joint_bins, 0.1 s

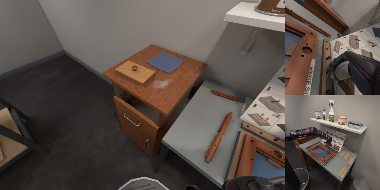R joints 36 110 -100 65 12 52 70, 175 -639 38, 0 0 -100, 98 18 0, 3, tips 12 32 105, 21 47 106, 5 47 106, -8 33 55, -18 33 50. Torso joints 595. Base. Camera 127 -17 515, 66 -11 -74, -17 -98 0

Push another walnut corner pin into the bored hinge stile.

128 128 128 128 128 128 128 0 128 131 128 127 126 127 128 126 127 128 128 127 128 128 128 128 128 128 128
